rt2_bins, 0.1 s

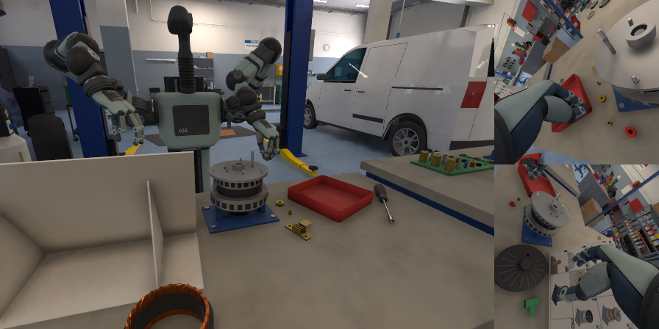R 524 -198 243, 1 0 -100, 70 71 0, 57, tips 13 5 105, 20 75 106, 5 74 106, -8 34 55. L 474 193 147, 1 -1 -100, -84 -54 0, 0, tips 15 -37 103, 18 -42 105, 2 -49 107, -11 -39 103. Base. Camera 1184 -107 384, -90 30 -33, 31 95 1

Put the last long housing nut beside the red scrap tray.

0 128 128 128 128 128 128 75 128 128 128 128 128 128 128 128 128 128 128 128 125 135 111 128 129 126 255 128 130 129 128 127 129 128 127 128 128 128 128 128 128 128
